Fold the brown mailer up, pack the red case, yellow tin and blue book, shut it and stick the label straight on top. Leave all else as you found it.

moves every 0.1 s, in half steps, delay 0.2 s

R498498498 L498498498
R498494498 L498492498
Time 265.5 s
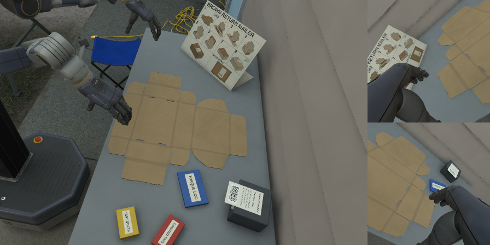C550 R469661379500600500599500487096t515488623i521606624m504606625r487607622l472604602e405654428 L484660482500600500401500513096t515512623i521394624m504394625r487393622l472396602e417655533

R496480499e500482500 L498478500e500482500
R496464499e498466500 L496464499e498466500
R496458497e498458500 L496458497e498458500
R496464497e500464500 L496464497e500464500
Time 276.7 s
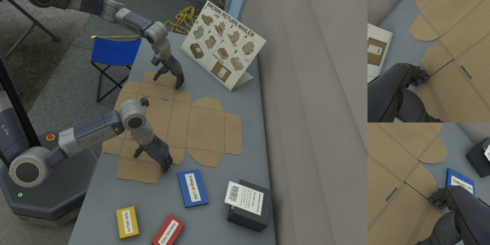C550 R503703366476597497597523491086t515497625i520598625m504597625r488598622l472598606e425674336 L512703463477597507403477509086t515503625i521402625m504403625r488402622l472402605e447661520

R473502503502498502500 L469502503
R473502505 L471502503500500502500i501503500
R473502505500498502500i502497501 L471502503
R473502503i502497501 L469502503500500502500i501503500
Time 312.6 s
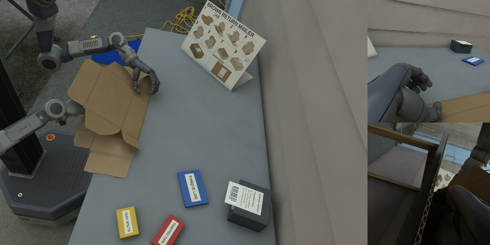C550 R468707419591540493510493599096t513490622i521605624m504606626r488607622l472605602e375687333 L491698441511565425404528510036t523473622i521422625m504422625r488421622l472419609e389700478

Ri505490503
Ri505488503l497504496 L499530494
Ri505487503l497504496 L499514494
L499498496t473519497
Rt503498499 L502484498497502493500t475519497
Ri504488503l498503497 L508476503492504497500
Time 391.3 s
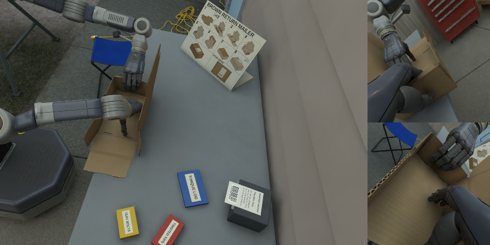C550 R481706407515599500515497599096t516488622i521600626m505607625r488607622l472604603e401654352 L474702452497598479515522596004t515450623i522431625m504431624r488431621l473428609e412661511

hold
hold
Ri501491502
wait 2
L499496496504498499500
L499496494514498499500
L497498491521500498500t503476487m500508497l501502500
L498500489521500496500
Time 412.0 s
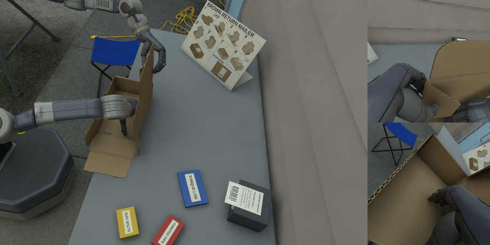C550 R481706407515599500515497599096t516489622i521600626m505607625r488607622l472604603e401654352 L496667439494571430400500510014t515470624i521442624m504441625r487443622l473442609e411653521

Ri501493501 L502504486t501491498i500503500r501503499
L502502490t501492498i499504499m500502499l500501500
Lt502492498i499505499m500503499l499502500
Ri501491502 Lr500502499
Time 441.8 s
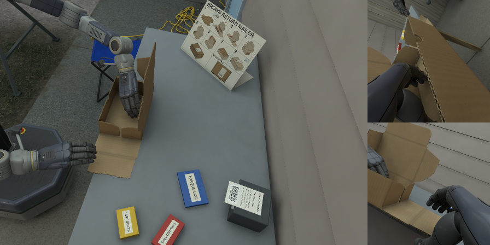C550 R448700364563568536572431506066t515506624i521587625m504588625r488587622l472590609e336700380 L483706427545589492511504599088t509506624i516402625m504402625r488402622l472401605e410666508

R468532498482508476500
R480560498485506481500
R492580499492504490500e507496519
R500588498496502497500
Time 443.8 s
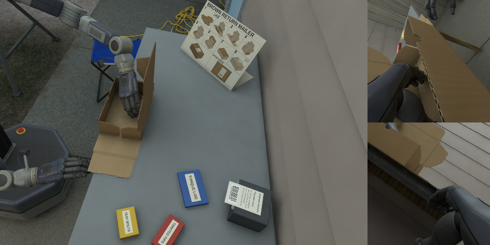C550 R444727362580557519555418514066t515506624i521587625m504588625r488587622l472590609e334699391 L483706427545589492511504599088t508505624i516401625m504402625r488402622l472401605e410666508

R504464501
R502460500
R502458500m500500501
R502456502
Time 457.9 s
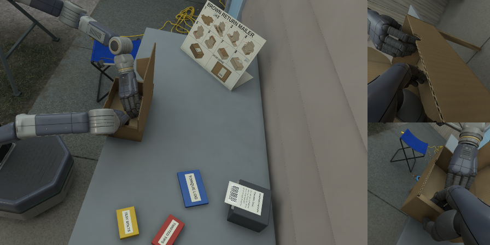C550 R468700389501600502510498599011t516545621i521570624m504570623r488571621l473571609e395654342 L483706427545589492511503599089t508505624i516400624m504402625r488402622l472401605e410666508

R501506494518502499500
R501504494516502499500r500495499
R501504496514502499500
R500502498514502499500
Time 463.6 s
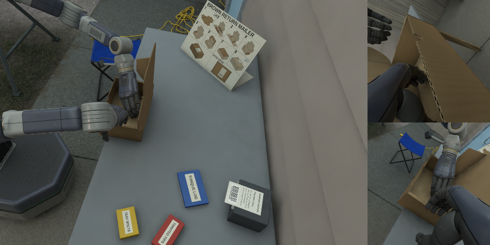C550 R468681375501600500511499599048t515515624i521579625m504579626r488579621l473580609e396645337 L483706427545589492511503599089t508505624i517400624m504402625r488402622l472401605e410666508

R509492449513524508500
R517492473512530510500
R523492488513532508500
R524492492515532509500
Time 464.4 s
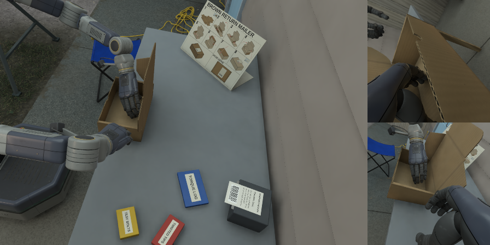C550 R472677360492598518545487588048t515515624i521578625m504579626r488579621l473580609e393643332 L483706427545589492511503599089t508505624i517400624m504402625r488402622l472401605e410666508

R522494492515532509500
R521494494515532509500
R521494494515532509500e495502493
R521492494513532508500
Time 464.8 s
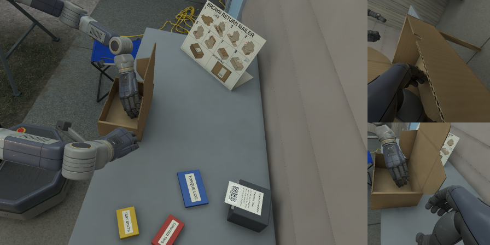C550 R478675358492594532568482571048t515515624i521578625m504579626r488579621l473580609e392644332 L483706427545589492511504599089t508505624i517400624m504402625r488402622l472401605e410666508

R522492492512532510500
R521492494514532511500
R521492494515532509500
R521494494513530508500
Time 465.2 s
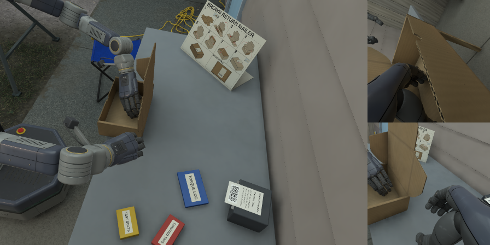C550 R482673357494590544585482550048t515515624i521578625m504579626r488579621l473580609e390645331 L483706427545589492511504599089t508505624i517400624m504402625r488402622l472401605e410666508

R519494493513530508500
R519494493515532509500
R521494494515532509500
R521492494514532511500
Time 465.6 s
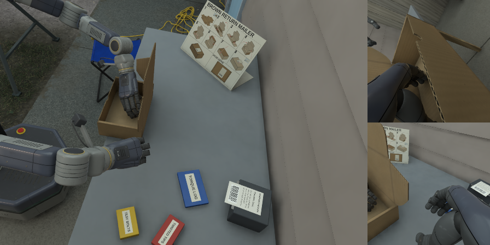C550 R486672356498585552594483530048t515515624i521578625m504579626r488579621l473580609e389647330 L483706427545589492511504599089t508505624i517400624m504402625r488402622l472401605e410666508

R519492493514532511500e491498492
R519494493513532508500
R519492495513532508500
R521494498515532509500
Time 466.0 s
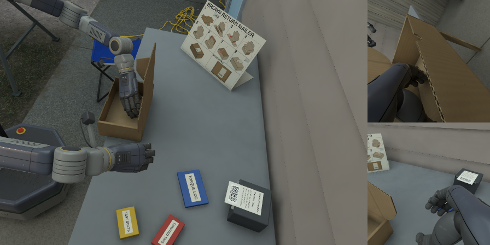C550 R492669354507578562599490501048t515515624i521578625m504579626r488579621l473580609e387648329 L483706427545589492511503599089t508505624i517400624m504402625r488402622l472401605e410666508

R523494498515530509500
R533496510511524508500
R546496527507518505500
R548498539
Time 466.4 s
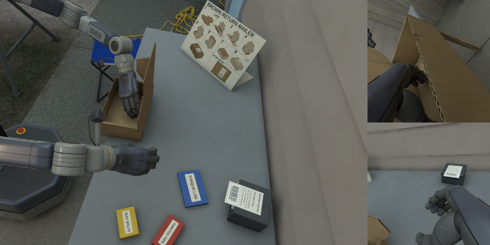C550 R497668353517572567597497478048t515515624i521578625m504579626r488579621l473580609e386649328 L483706427545589492511503599089t508505624i517400624m504402625r488402622l472401605e410666508

R539498545
R525500553e523488520
R514502557
R506500560
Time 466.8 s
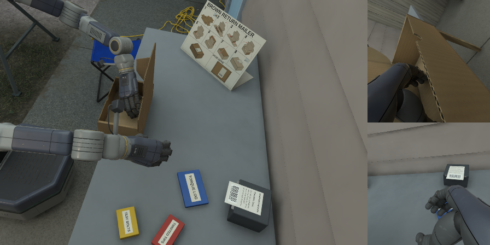C550 R506667362520571568596500472048t515515624i521578625m504579626r488579621l473580609e393646334 L483706427545589492511504599089t508505624i517400624m504402625r488402622l472401605e410666508

R498500555
R487500536
R477500516
R473502503500494500500
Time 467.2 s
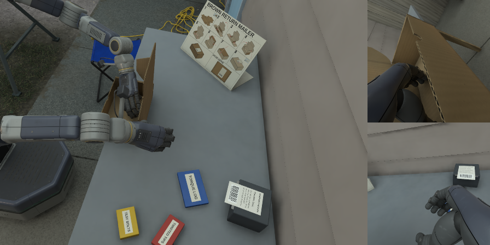C550 R507667374520571568596499472048t515515624i521578625m504579626r488579621l473580609e395645336 L483706427545589492511504599089t508505624i517400624m504402625r488402622l472401605e410666508

R475502504500488500500
R472500507500482500500
R467500512500476502500
R466500520500472502500
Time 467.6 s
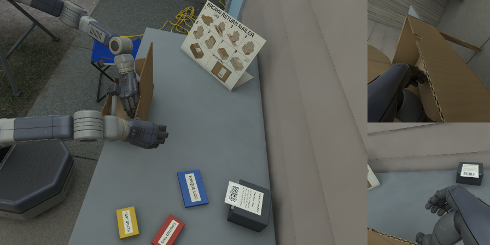C550 R501667375516571569598499478048t515516624i521578625m504579626r488579621l473580609e391648333 L483706427545589492511504599089t508505624i517400624m504402625r488402622l472401605e410666508

R469500525500468500500t500498500e505500505
R474500532500466500500e514496513
R477500537500466500500t500494500e521494520
R483500540502468500500e526490525
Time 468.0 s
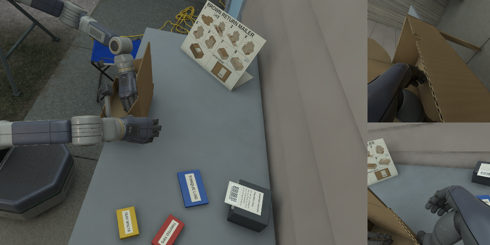C550 R494667379501571570600499499044t515520624i521578625m504579626r488579621l473580609e391649333 L483706427545589492511504599089t507505624i517400624m504402625r488402622l472401605e409666509

R490500543502472502500t502492501
R495502540500476502500t503492501
R498502532500482500500
R499502518500490500500t504495500
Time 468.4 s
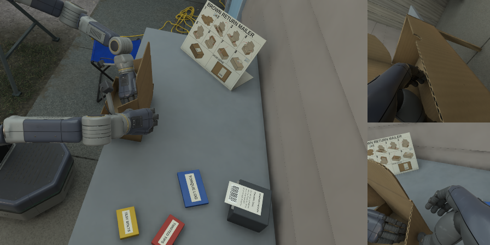C550 R490667387485571569598500522048t512516624i521578625m504579626r488579621l473580609e396647338 L483706427545589492511504599089t508505624i517400624m504402625r488402622l472401605e409666509

R499500508t504498500
Rt504499500
Rt504501500
R502502502500502500500t503504500i500496500m500495499r500496500l500497500
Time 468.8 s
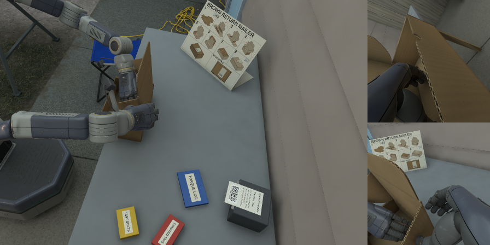C550 R489667390480571568596499529053t514511624i521578625m504579626r488579621l473580609e399646341 L483706427545589492511504599089t508505624i517400624m504402625r488402622l472401605e409666509

R499502506500510500500t501513500i500488500m500487499r500488500l500489500
R497500508500518500500
R496502509500522500500t500512500i500488500m500488500r500489500l500489500
R500502510500524500500t501511500i500501500m500496500r500496500l500495500
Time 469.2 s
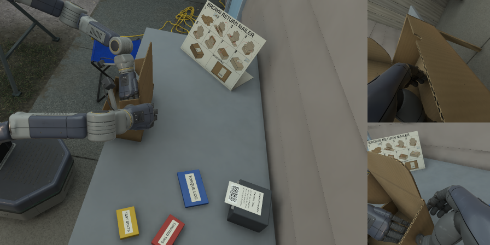C550 R489667391483571568597499524040t515516624i521571625m504571625r488572621l473574609e398647340 L483706427545589492511504599089t508505624i517400624m504402625r488402622l472401605e410666508

R500502512500524502500t501512500m500501500r500496500l500495500
R500502514500524500500t502505499i500496499m500499500r500495500l500495500
R501502514500526500500t502515495i500488497m500494498e485502483
R503502515500526500500t503523491i500481495m500489496e487496483
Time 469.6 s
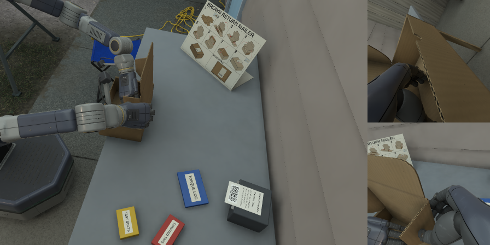C550 R489667392495571570600500507029t514525625i521570626m504567625r488565621l473566609e393650336 L483706427545589492511504599089t508505624i517400624m504402625r488402622l472401605e410666508

R505500515500526500500t504527490m500490496
R505498515500524500500i499486496m501490497r500496499l499498500
R506498513500518500500t502515495i499489497m501491498r500494498l499496500
R504498513500514500500i499490497m501492498r500493497l500495500
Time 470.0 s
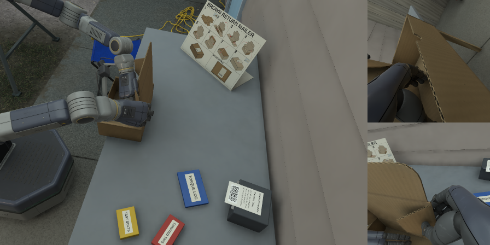C550 R491668394509571570599500487005t515539620i521558623m504560623r488561621l473562609e389650332 L483706427545589492511504599089t508505624i517400624m504402625r488402622l472401605e410666508

R504498513m500492498r501493497l500496500
R505498515t502510497i500492498r501494498l500496500
Rt502506499i500495499m500495499r501496499
R501500514t501502500i500498500m500498500r500500501
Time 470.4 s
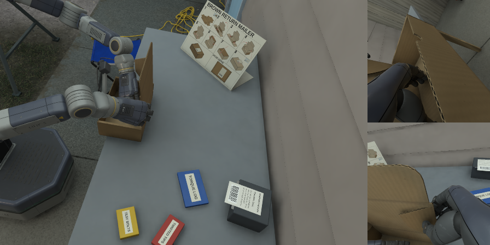C550 R492668394515571569598499479001t514539621i520554623m504556623r488558620l472557609e389649331 L483706427545589492511504599089t508506624i517400624m504402625r488402622l472401605e410666508

Rt501499501i500501501m500499500
Rt501496502i501502501r500499500
Rm500498500l500499500
Rt502498501i500501501r500499499l500498500
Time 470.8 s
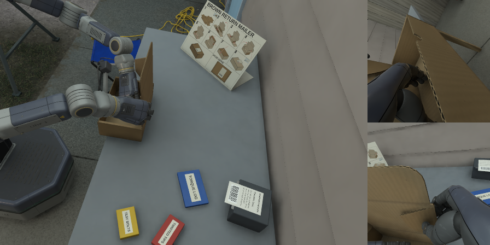C550 R492667395515571569598499479004t513537622i520555624m504557624r488559621l472555609e390649332 L483706427545589492511504599090t508506624i517401625m504402625r488402622l472401605e410666508

Rt502499500i500499500m500499500r500499500
Rt502499500m500499500
Ri500499500r500501500
Rr500499500
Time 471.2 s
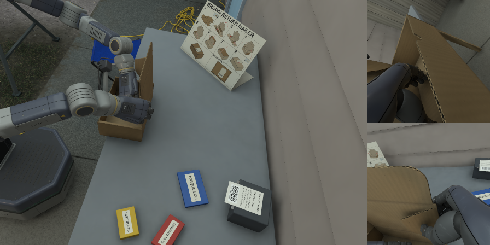C550 R492667396515571569598499479009t514532624i521556625m504557625r488559621l472553609e390649332 L483706427545589492511504599089t508506624i517400624m504402625r488402622l472401605e410666508

Rt502500500
Rt501500500m500499500r500499500 Lt507498501i504504501m500502500r500507500l500506503
R496502499500494500500r500500499 Lt507488502i504509502m500504500
R491502492500486500500t500501500m500501500r500501500 Lt507475502i504515502m500508500
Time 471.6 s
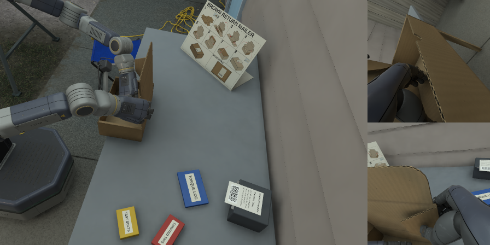C550 R492667396515571569598499479011t514531624i521556625m504557625r488559622l472553609e390649332 L483706427545589492511504599089t508506624i517400624m504402625r488402622l472401605e410666508

R492502488500480502500t500499500i500502500m500502500r500502500l500502500 Lt507462500i504522502m500510500
R494502487500478502500t500498500i500503500m500502500r500503500l500504500 Lt508461500i504524502m501509500
R497502485500474500500t500497499i500503499m500503499r500504500l500505500 Lt509467497i503525501m501507499r500503500l500503501
R499502486500468500500t501492500i500512499m500509499r500510500l500514500 Lt510473494i503532498m501512499r500508500l500508501
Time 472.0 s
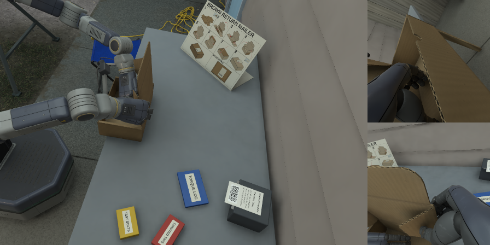C550 R490667395507571570600500491016t513528624i521559626m504560626r487561622l472554609e390650332 L483706427545589492511504599068t506490625i517402625m504411625r488409622l472407608e410666508

R500502488500468500500t502487500i500515499m500516499r500510500l500519500 L495514507t509476491i503534497m500516498r500516500l500515501
R500500490500470500500t502487500i499516499m500513499r500510500 L492494511i504533496m500515498l500513500
R499498492500472500500t501494500i500507500m500506500r500505500l500510500 L492478513t503491496i503527496m500512498
R499496494498474500500t500502500i500500501 L491462506t499526508i501494502m500497502
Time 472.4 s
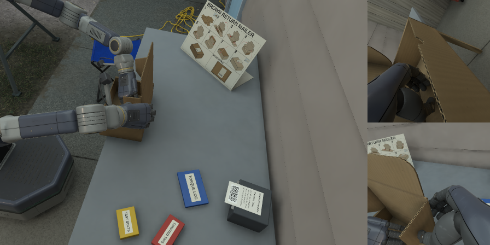C550 R490668391491571570599500513039t514518624i521572625m504572625r487571622l472570610e393650336 L482705426544589491511505599016t515456618i518424625m504426624r488420622l472419609e410666508

R495496483500482500500t500505500l500502500 L489456504i501486504e510476510
R495496483500492500500i500497500m500499500 L489474502
Lt500510501
Li500499500
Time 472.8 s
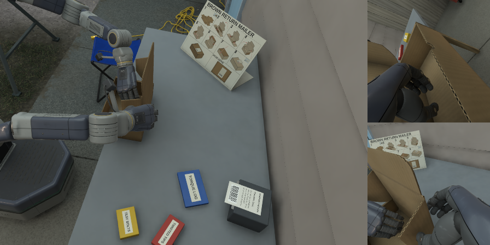C550 R489667389480571568596500529043t515518624i521575626m504575625r487575622l473577610e398646341 L481699428544590493511502599033t515475624i520428625m504426625r488425622l472423609e411663511

hold
R497498493500500500500 L496492501
R494498479 L490478500
R493496462 L484458501
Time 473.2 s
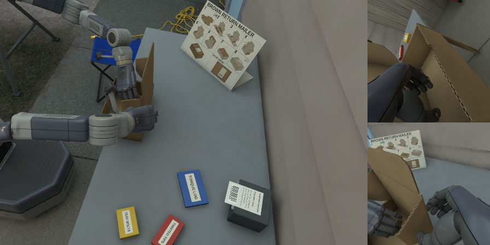C550 R489668388479571567596500529041t515519624i521574625m504575625r487575622l473577610e399645341 L481698428543590493511502599040t515480624i521426626m504425625r488425622l472423609e411662511

R494494454 L477436502500498500500
R494494454 L470426507496492501500
R491492458 L462436509491484503500e491490529
R485490457 L461458513487476504500e482504531
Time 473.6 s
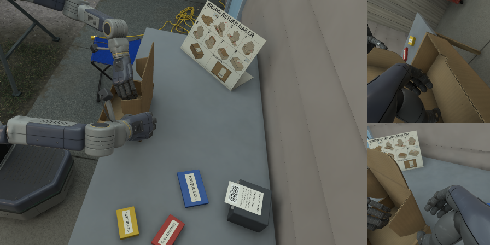C550 R489667379480571568596500529041t515519624i521574625m504575625r487575622l473577610e398644340 L477688428544590493510503599040t515480624i521426626m504425625r488425622l472423609e411660513

R472488450495502495500 L463482514485470505500
R461492456489504492500 L465496512484472507500
R450500483486504487500e444530451 L470498509487476506500
R444506508482506485500e432536451 L474498510487476504500
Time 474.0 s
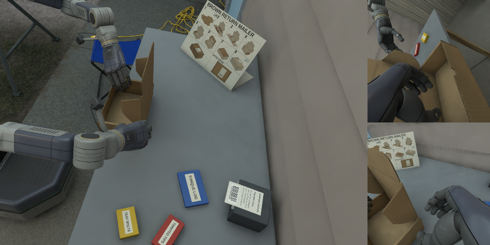C550 R486665370481572567596499529041t515519624i521574625m504575625r487575622l473577610e395644335 L470680431542590493494511599040t515480624i521426626m504425625r488425622l472423609e407661520

R435510521479508482500 L472498511487474504500
R426510525476508477500 L469498513487472506500
R422510529474510477500 L467498512485472505500
R420512528474510477500 L467498512485470505500
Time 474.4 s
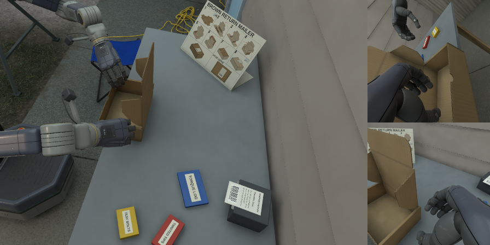C550 R475667369493582557597492524041t515519624i521574625m504575625r487575622l473577610e380651324 L464680432540591491474521594040t515480624i521426626m504425625r488425622l472423609e400668523

R420514528474508477500e422530482 L467498514485470505500
R420514528474508477500e427526489 L465498514485470505500
R420514528474508477500e429532498 L465498512485470505500
R422514529474508477500e434538506 L467498512485470505500
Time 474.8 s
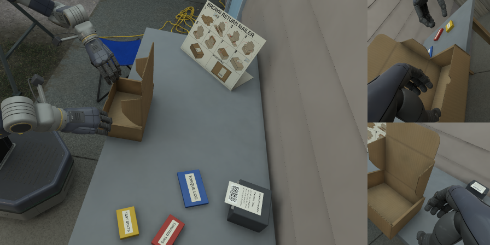C550 R457671375515592536595477519041t515519624i521574625m504575625r487575622l473577610e361660319 L456680436539592489451531581040t515480624i521426626m504425625r488425622l472423609e392676522

R425516535474508477500e442546520 L467498512485470505500
R427520546474508477500e452554532 L467498514485470505500e457534478
R447518568481506482500 L467500514485470505500
R476516591490504490500 L467500514485470505500
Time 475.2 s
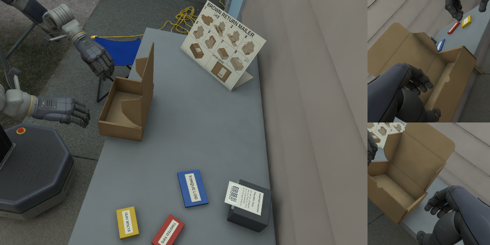C550 R441674381533593516591464519041t515519624i521574625m504575625r487575622l473577610e346668321 L449679438538592487432537564040t515480624i521426626m504425625r488425622l472423609e381685518

R500530593494502497500 L474518512485472505500
R512550579 L484542511487476506500
R517566552e508528536 L495562507493484503500e402532446
R516578523e478518518 L506572499e424516470
